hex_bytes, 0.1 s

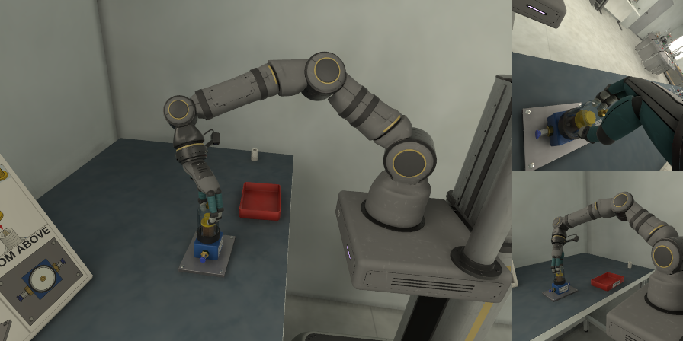R -80 407 583, -1 100 0, 54 1 -84, 38, tips 13 13 104, 18 63 105, 3 63 105. Base. Camera 1371, 2 46 89, 100 -5 0

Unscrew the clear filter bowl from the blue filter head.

8008008007FB80A6E3B1D7F777381A80185480D7FB834807800800800
